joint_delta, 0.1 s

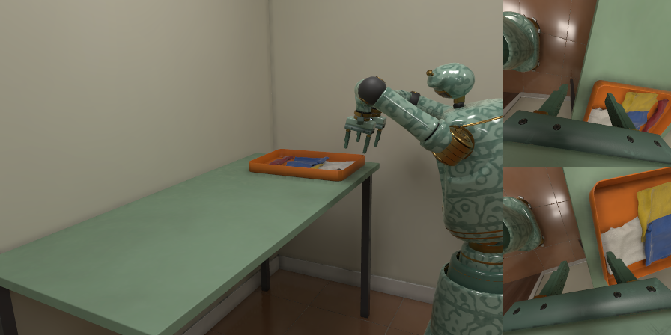R joints 120 33 -83 109 136 -121 28, 504 -116 158, 21 -1 -98, 98 1 21, 70. L joints 144 17 -112 102 140 -87 13, 502 42 161, 20 0 -98, 98 2 20, 70. Torso joints 203. Base. Camera -105 1790 548, 52 -82 -24, -85 -53 -5

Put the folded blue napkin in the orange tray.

done
